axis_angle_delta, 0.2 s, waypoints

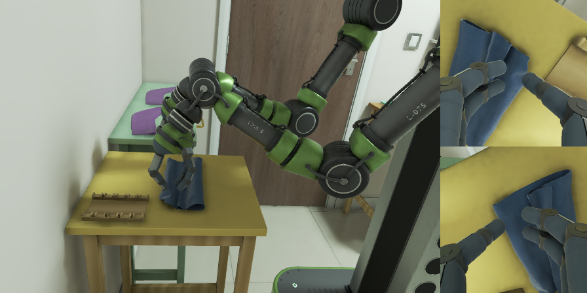R 631 -120 63, 0 -1 -100, -96 27 0, 17, tips 0 -17 146, 12 17 147, -12 17 147. L 624 91 61, 0 1 -100, 92 39 0, 17, tips 0 18 145, 12 -16 147, -12 -17 147. Base. Camera 580 753 465, -9 -91 -41, -100 6 8

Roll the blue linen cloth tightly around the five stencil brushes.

right position: 1.7 0.4 -2.0; rotation: 0.73 -0.58 -0.37 0.2; gripper: 1.8; thumb: 0.0 0.0 0.0; index: 0.0 0.0 0.0; middle: 0.0 0.1 0.0
left position: 1.6 -0.4 -1.8; rotation: -0.91 -0.36 0.20 0.3; gripper: 1.8; thumb: 0.0 0.0 0.0; index: 0.0 0.0 0.0; middle: 0.0 -0.1 0.0
base: 0.0 0.0 0.0
